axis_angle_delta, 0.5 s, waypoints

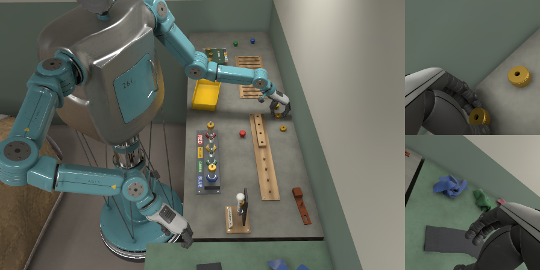R 509 -360 202, 0 0 -100, 100 0 0, 42, tips 15 18 124, 24 75 126, 7 76 125. L 519 490 16, 1 0 -100, -87 -50 0, 23, tips 15 -25 124, 24 -63 126, 7 -64 125. Base. Camera 843 -773 1139, -36 61 -71, 87 50 -1

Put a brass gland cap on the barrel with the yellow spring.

right position: 0.0 0.0 0.0; gripper: 4.2; thumb: 0.0 0.0 0.0; middle: 0.0 0.0 0.0
left position: -1.0 -2.2 3.3; rotation: -0.06 0.14 -0.99 1.8; gripper: 0.8; thumb: 0.1 -1.0 -0.2; index: -0.1 0.5 -0.2; middle: 0.0 0.4 -0.1
base: 0.0 0.0 0.0
